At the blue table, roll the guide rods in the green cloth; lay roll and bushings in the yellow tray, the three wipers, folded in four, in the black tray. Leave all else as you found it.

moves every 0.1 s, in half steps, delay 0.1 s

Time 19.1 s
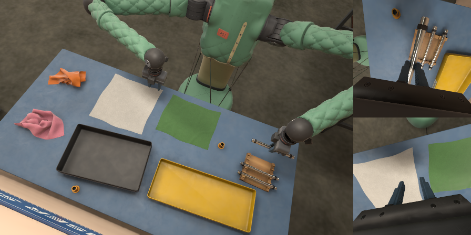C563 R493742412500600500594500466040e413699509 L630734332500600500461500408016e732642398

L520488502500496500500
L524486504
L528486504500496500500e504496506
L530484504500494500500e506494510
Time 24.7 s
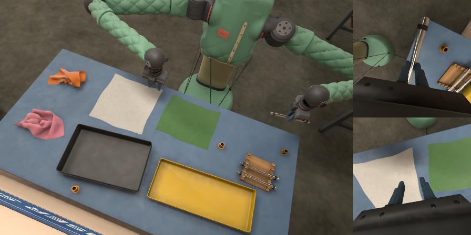C563 R493742412500600500594501466040e413699509 L664741376500600500478500402016e778712426

L474492514500506500500e480508468
L474490512500506500500e478510466
L476490512500506500500e480506470
L478490512500506500500
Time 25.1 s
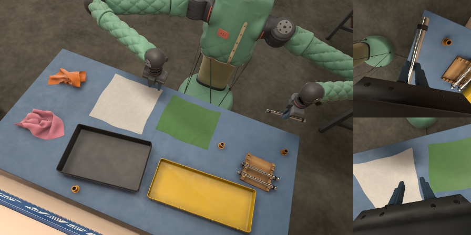C563 R493742412500600500594501466040e413699509 L659740379500600500474500404016e775713420

L478490512500506500500
L482490512500506500500e486506476
L482490510498506500500e486498478
L484490510498506500500e486496480
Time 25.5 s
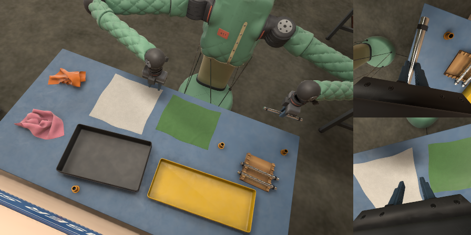C563 R493742412500600500594500466040e413699509 L655739380500600500469500405016e772713416

L484490510500504500500
L488490510500504500500
L490492508
L490492506500502500500e490500484
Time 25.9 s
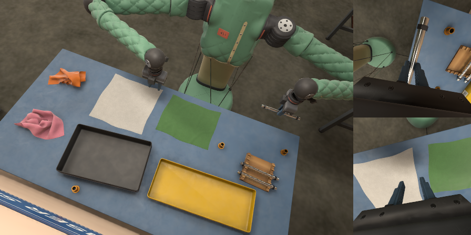C563 R493742412500600500594500466040e413699509 L652738382500600500466500406016e770712413

L490492506500502500500e488496484
L492492506500502500500
L494492506500502500500
hold
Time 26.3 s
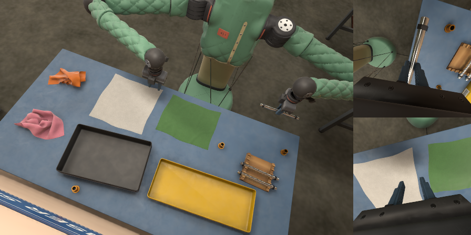C563 R493742412500600500594500466040e413699509 L650738383500600500465500406016e769711412

hold
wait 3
L498496502
L496496502
hold
